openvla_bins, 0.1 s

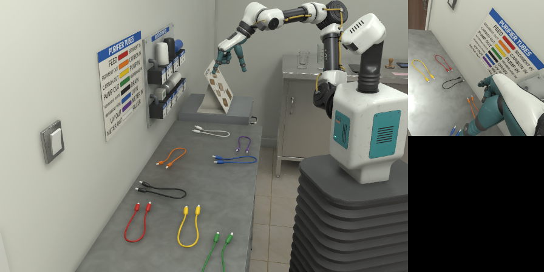R 92 -245 1518, 0 92 40, -97 10 -22, 72, tips 15 -12 123, 15 106 124, 6 44 74, -10 40 66, -21 39 60. Base. Camera 1668, 0 -92 -40

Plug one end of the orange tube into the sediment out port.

128 129 128 128 128 128 190 128 128 128 128 128 128 128 128 128 128 128 128 128 128 128 128 128 128
